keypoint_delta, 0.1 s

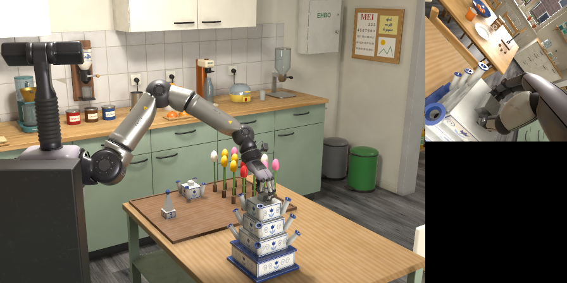R 156 593 1399, 2 100 0, 51 -1 -86, 29, tips 13 15 104, 20 57 106, 6 57 106, -9 36 47. Base. Camera 833, 0 28 96, 100 1 0

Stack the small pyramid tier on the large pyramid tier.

R500475500494500511506500490t500493500i500510500m500510500r500499502 B500500500
